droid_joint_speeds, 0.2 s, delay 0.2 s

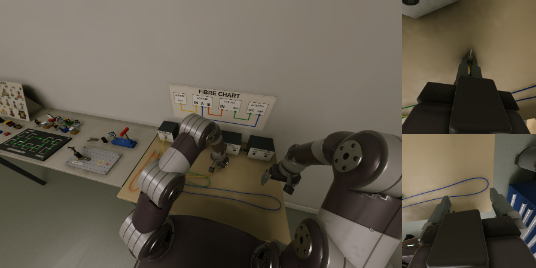R joints 10 10 14 121 0 35 -11, 362 -245 1013, 0 0 -100, 0 -100 0, 94. L joints -23 37 19 96 3 15 -9, 477 11 895, 19 -10 -98, -48 -88 -1, 11. Torso joints 728. Base. Camera 21 18 1607, 69 17 -71, 24 -97 0

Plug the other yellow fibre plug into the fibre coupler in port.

[0.00, -0.01, 0.00, 0.01, 0.00, 0.00, 0.00, 0.00, 0.06, -0.18, -0.05, 0.09, -0.03, 0.14, 0.06, 1.00, 0.000, 0.000, 0.000, 0.00]
